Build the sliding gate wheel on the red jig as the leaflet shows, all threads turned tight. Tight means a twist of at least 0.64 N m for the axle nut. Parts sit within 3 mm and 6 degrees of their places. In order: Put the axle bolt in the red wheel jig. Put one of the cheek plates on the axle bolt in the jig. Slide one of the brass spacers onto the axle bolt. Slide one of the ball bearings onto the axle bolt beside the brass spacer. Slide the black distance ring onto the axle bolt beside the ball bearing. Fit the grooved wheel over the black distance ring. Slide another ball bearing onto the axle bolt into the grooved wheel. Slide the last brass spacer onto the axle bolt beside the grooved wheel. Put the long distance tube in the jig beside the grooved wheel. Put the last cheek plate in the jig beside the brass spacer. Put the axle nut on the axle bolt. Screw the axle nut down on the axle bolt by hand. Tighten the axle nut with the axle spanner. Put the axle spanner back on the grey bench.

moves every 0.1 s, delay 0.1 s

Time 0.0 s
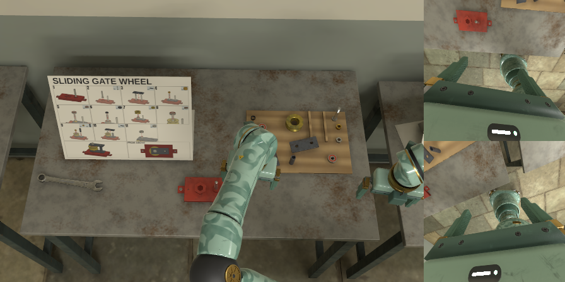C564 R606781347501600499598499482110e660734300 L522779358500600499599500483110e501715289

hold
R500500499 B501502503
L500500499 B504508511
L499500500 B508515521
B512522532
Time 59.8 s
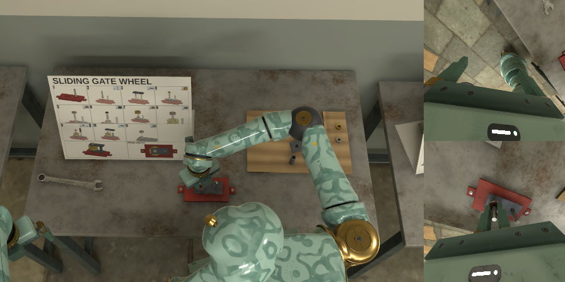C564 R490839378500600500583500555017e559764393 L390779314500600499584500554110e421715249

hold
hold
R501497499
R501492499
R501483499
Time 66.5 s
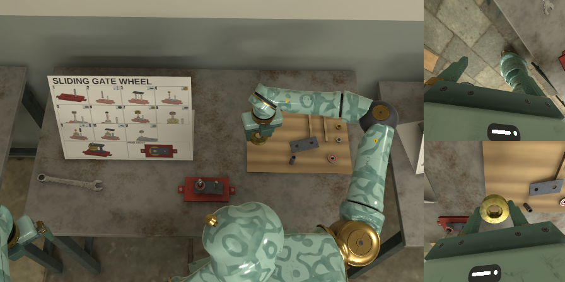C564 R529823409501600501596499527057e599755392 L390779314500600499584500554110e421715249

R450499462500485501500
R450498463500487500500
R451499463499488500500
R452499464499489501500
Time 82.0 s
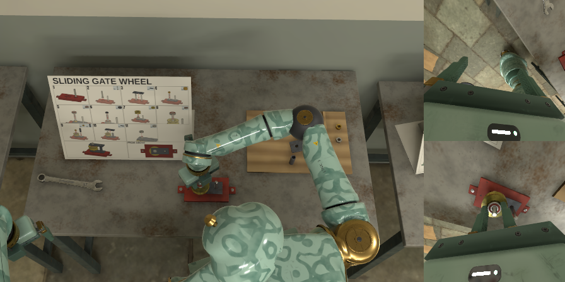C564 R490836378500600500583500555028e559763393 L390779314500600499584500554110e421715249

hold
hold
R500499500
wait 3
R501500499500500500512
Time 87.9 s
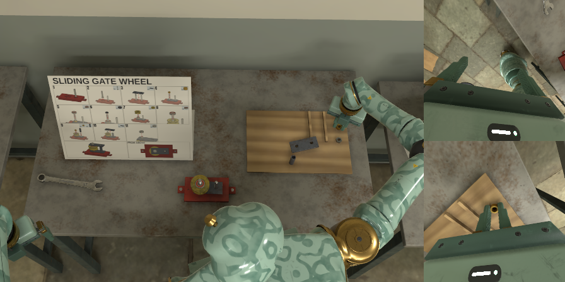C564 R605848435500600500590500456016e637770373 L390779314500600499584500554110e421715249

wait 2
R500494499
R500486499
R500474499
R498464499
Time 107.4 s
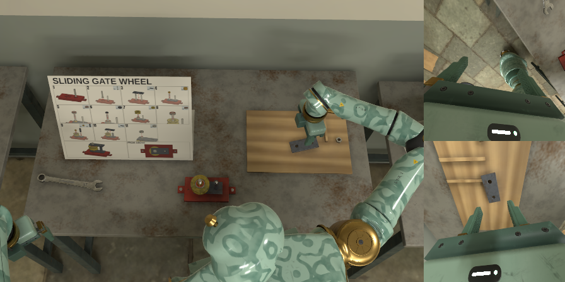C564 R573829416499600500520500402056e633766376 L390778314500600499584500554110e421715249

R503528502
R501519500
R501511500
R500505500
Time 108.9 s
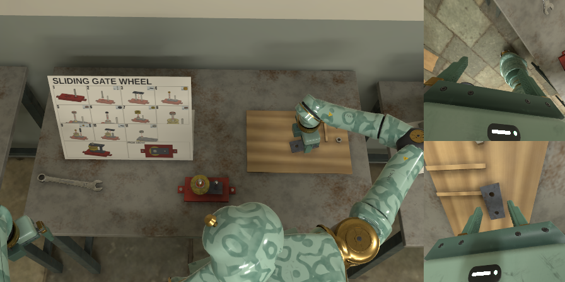C564 R574843417511599502518500402056e628769380 L390779314500600499584500554110e421715249

R502506500501500499500
R501503500
hold
hold
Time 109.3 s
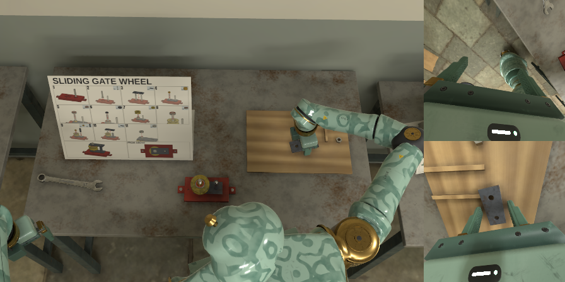C564 R575847417515599503518500402056e627770381 L390779314500600499584500554110e421715249

R500500499500500500460
R500499499500500500460
R500499499500500500461
hold
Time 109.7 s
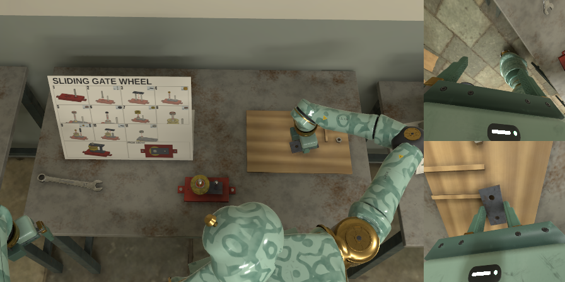C564 R574847417515599503518500402039e627770381 L390779314500600499584500554110e421715249

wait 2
R500493500
R500485500
R497471498500501501500
R491460495499502501500
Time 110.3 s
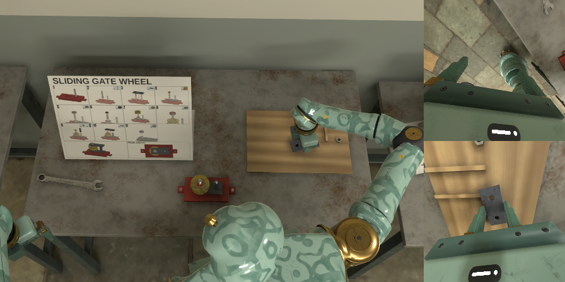C564 R574844417515599503518500402039e627769381 L390779314500600499584500554110e421715249

R476456488499503502500
R461459481499503502500
R449473476499503503500e473486516
R442487473499504503500
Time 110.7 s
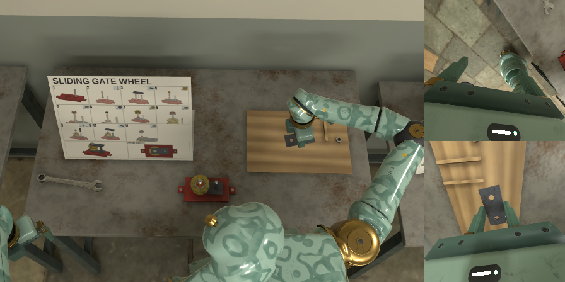C564 R562825411512599502513500401039e621761384 L390779314500600499584500554110e421715249

R440496471500505504500
R439499470500505504500
R438500469499504504500
R438499470499504505500
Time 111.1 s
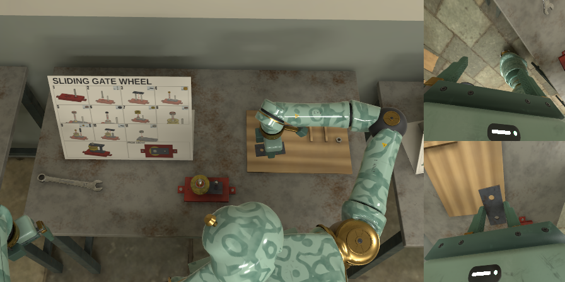C564 R540824400508600501507501400039e608761391 L390779314500600499584500554110e421715249

R438499470500504505500
R441500471500504504500
R446500474500504503500
R453500477500503503500
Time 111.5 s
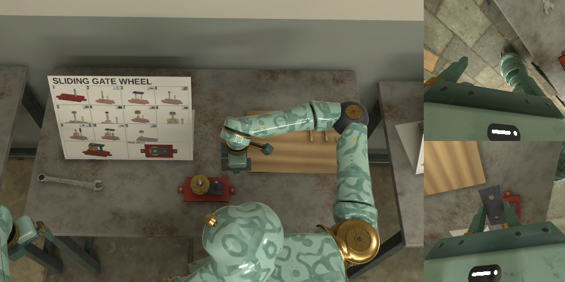C564 R514823387503600500501500400039e585763396 L390779314500600499584500554110e421715249

R462503481
R472506486
R484507492
R494507497
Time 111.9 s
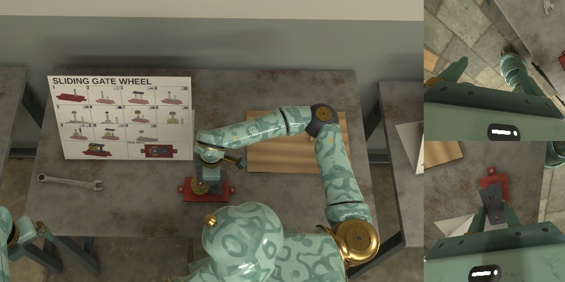C564 R498825379501600500499500400039e568765395 L390779314500600499584500554110e421715249

R499505499
hold
hold
hold
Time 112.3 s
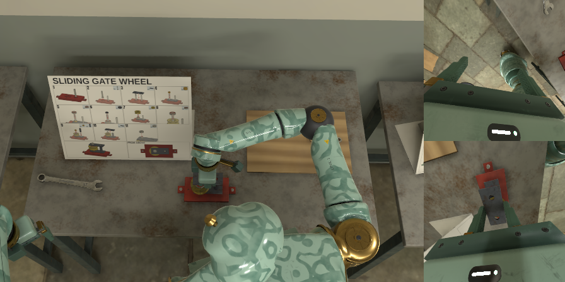C564 R496827378500600500499500400039e567767395 L390779314500600499584500554110e421715249

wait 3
R500500500
R500501500
R501503499
R501503499
R500503500
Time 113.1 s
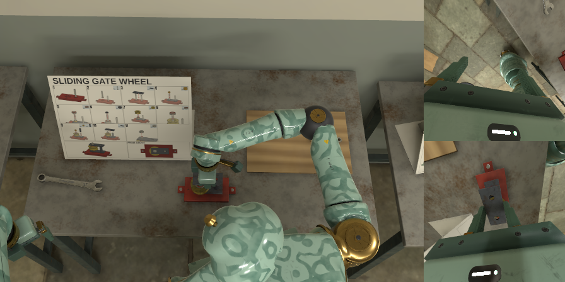C564 R496828378500600500499500400039e567767395 L390779314500600499584500554110e421715249

R500503500
R500504499
R500504499
R501504500
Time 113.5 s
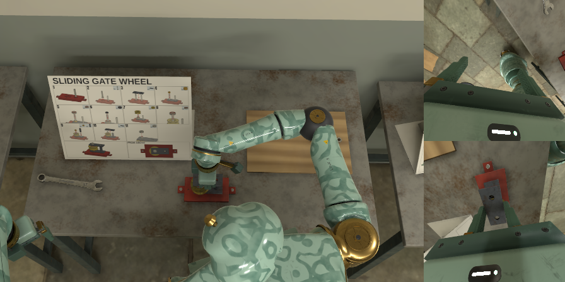C564 R496830378500600500499500400039e566768395 L390779314500600499584500554110e421715249

R501505500
R501505499
R500505499
R500503500
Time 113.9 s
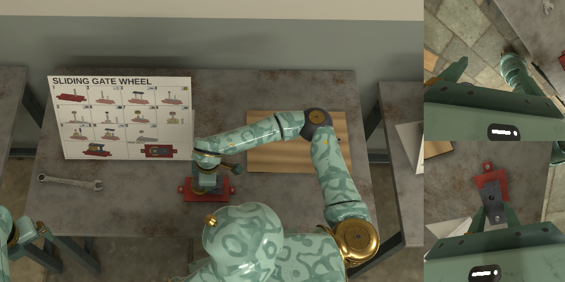C564 R496832378500600500499500400039e566770395 L390779314500600499584500554110e421715249

R500501500
hold
hold
R500500500500500500511
hold
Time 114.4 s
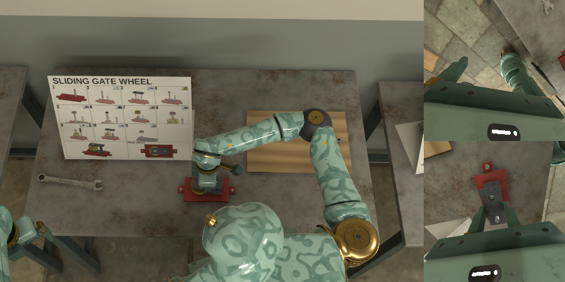C564 R496833378501600500499500400039e566770395 L390779314500600499584500554110e421715249

hold
hold
R501497500
R501491500
R502480500
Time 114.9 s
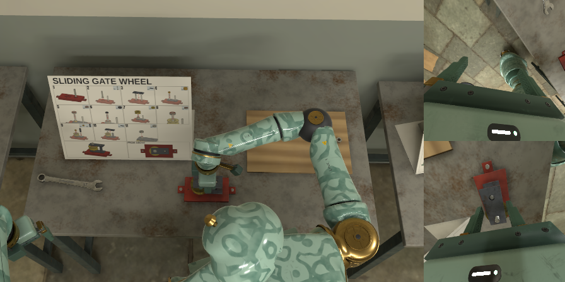C564 R496833378501600500499500400050e566770395 L390779314500600499584500554110e421715249

R504468501500498500500
R518470506500496500495
R540482515500494500500
R555495521500492500497
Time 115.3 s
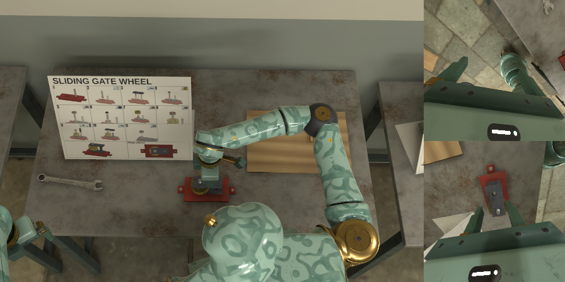C564 R499822380500600500502500400045e571763395 L389779314501600499584500554110e421715249

R560500523499491500500
R561502523499490500496
R561502523500489499500
R560502523500488499497
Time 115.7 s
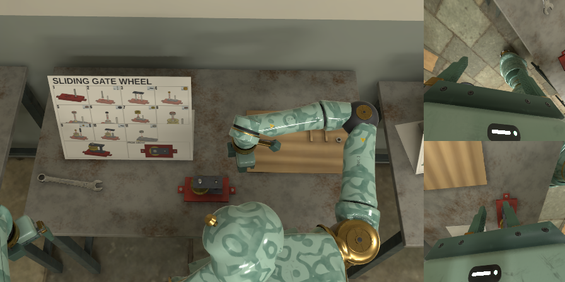C564 R527821391499600500517500401038e603761392 L390779314501600499584500554110e421715249

R561502523500487499500
R561502523500487499500
R561502523500488499500
R561503524500488499500
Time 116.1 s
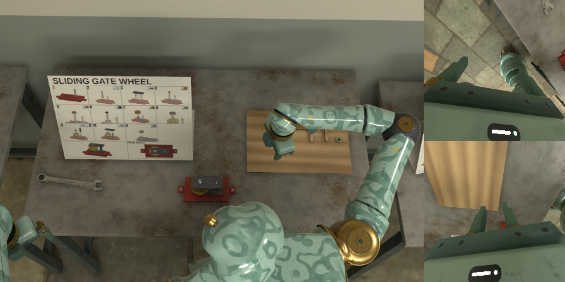C564 R549822400499600500533500406035e621761385 L390779314501600499584500554110e421715249

R561503524500488499500
R562503524500488499497
R561502524501489499497
R561502523501489499500
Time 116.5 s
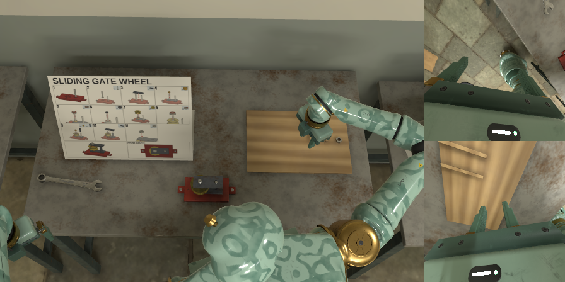C564 R578823412499600500551500414032e640764369 L390779314501600499584500554110e421715249

R560503523500490499500
R551511520500492499500
R535525513500494499500
R519533507501495499500
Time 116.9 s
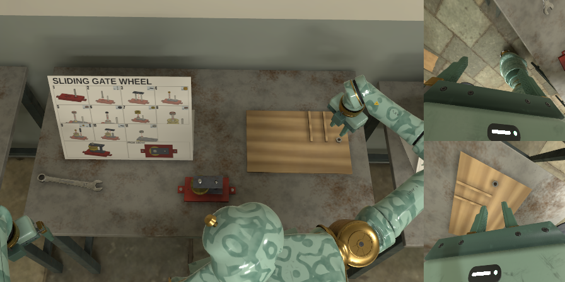C564 R599825421499600500561500421032e645767363 L390779314500600499584500554110e421715249

R508532503
R502524500
R501516500500500499500
R500509500
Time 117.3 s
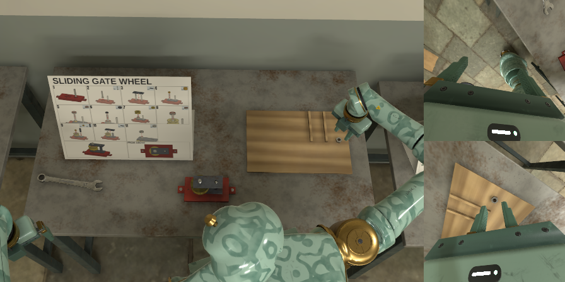C564 R604838422500600500565500424032e645770364 L390779314500600499584500554110e421715249

hold
hold
hold
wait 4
R501505499500501500500
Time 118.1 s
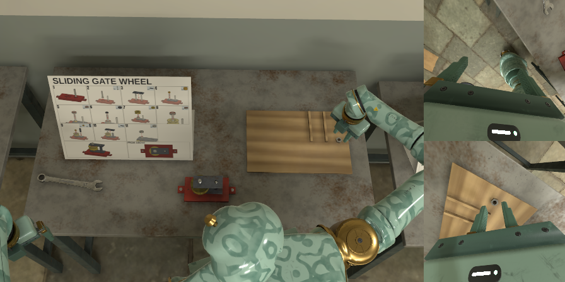C564 R604840422500600500565500424032e644770364 L390779314500600499584500554110e421715249

R501511499
R501515500
R500515500
R500512500
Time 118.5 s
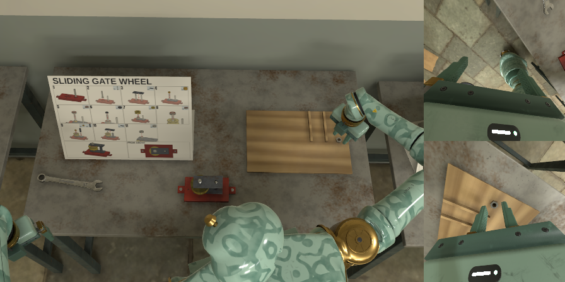C564 R604845422500600500564500423032e644771365 L390779314500600499584500554110e421715249

R500507500
R500503499
hold
hold
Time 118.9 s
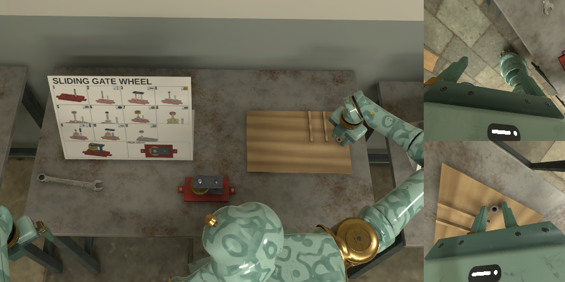C564 R604848422500600500564500423032e644772365 L390779314500600499584500554110e421715249

R500499500500500500468
hold
hold
hold
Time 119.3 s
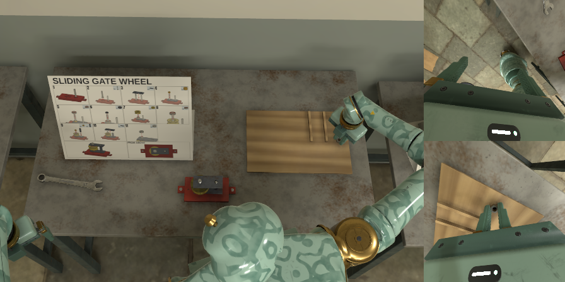C564 R604848422500600500564500423016e644772365 L390779314500600499584500554110e421715249

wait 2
R500494500
R500486500
R498473498500498500500
R494462497500495500500e503489496
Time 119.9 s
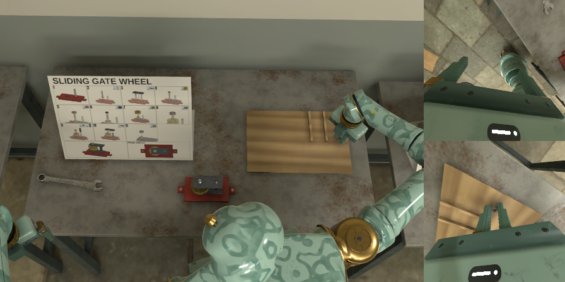C564 R604845422500600500564500423016e644771364 L390779314500600499584500554110e421715249

R482456493500492500500
R467457488500489500500
R454469482499487500500
R444482479499486500500
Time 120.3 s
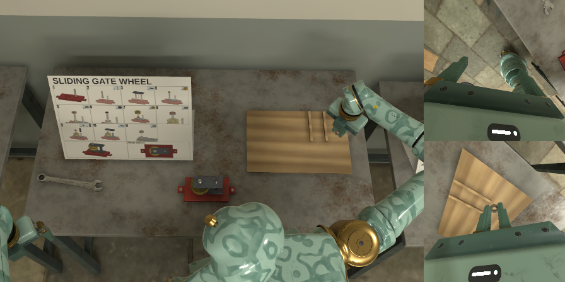C564 R596828420500600501572501431016e644767364 L390779314500600499584500554110e421715249

R440493478500486500500
R440498477500485500500e473489527
R439500476499484501500
R438500476499483501500
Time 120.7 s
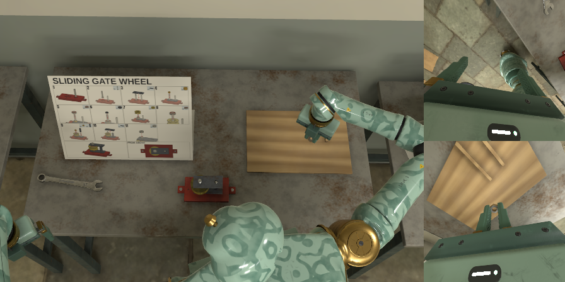C564 R569823409501600501587500451016e631761377 L390779314500600499584500554110e421715249

R438500477500483501500
R439500477500484501500
R439500476500484501500
R439500476500484501500
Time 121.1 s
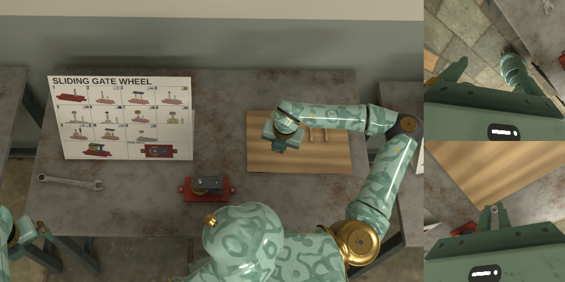C564 R543823399501600501596499473016e611759389 L390779314500600499584500554110e421715249

R439500477499484501500
R438500477499485501500
R439500477500487501500
R441500477500488501500
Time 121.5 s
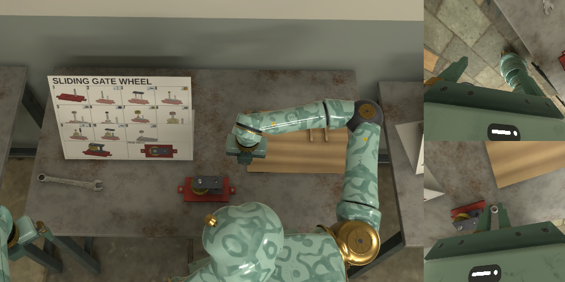C564 R517823389501600500600499496016e585758395 L390779314500600499584500554110e421715249

R447500479500489501500
R454500482500492501500
R464503486500495501500
R473506489
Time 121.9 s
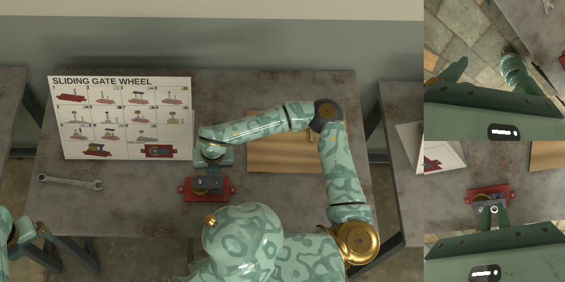C564 R495823380501600500600499509016e565758393 L390779314500600499584500554110e421715249

R484508494
R494508497
R499505499
hold
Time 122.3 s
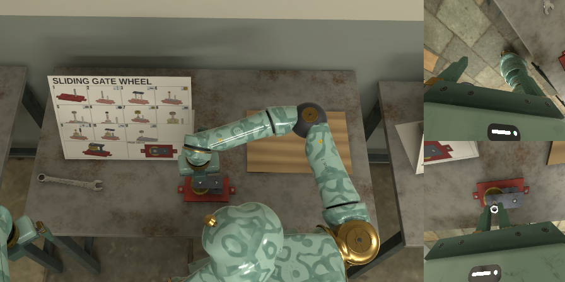C564 R490826378500600500599500510016e560760393 L390779314500600499584500554110e421715249

hold
hold
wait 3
R500501500
R500502500
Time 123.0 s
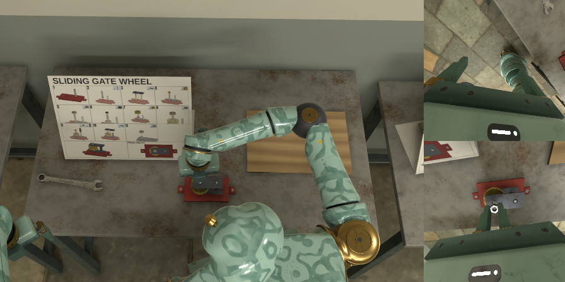C564 R490827378500600500599500511016e560760393 L390779314500600499584500554110e421715249

R501503500
R501503500
R500503500
R500504500
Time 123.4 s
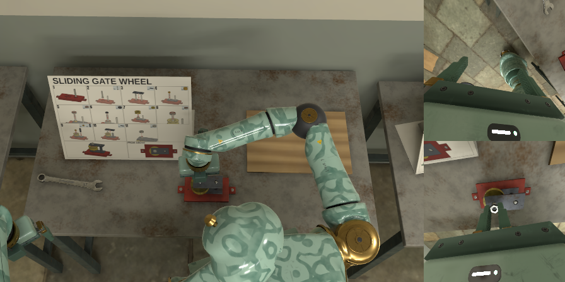C564 R490828378500600500599500511016e560761393 L390779314500600499584500554110e421715249

R500504499
R501503499
R501502499
hold
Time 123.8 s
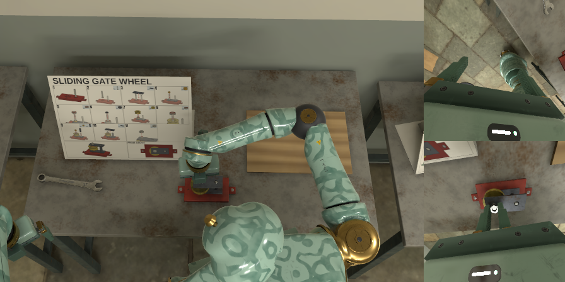C564 R490830378500600500599500511016e560762393 L390779314500600499584500554110e421715249

R500500500
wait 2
R500500500500513500500
R500500500500528500500
R501500500500540500500
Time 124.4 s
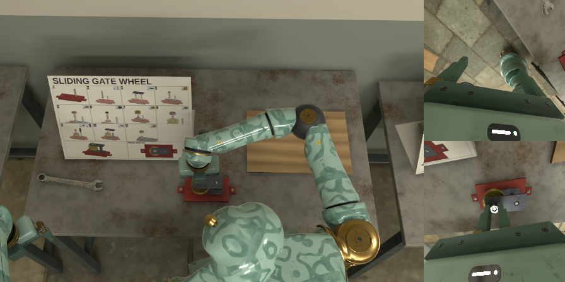C564 R490830378500600500600500497016e560763393 L390779314500600499584500554110e421715249

R501501500500548501500
R500501499500552500500
R500501500500553500500e500514501
R500501500500553500500
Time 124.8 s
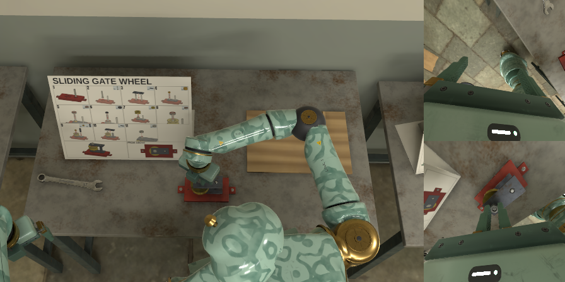C564 R490830378500600500579500439016e560765393 L390779314500600499584500554110e421715249

R500501500500554500500
R500501500500553500500
R500501500500553500500
R500501500501553500500e501516500
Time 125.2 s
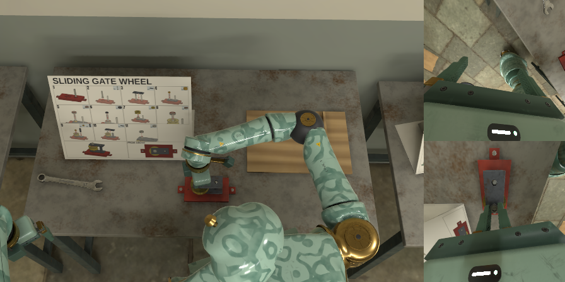C564 R490830378501600500511500401016e561771394 L390779314500600499584500554110e421715249

R500501500501553500500
R500501500500553501500
R501501501500553501500
R501501501500553500500
